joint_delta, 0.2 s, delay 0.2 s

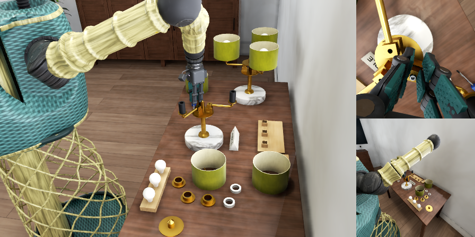R joints 127 44 35 122 -79 -55 -113, 613 -236 222, -1 0 -100, 9 100 0, 16. Torso joints 688. Base. Camera 0 -1370 937, 35 77 -53, 89 -46 -7

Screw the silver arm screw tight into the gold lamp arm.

R498505503501496496437484 B500500500
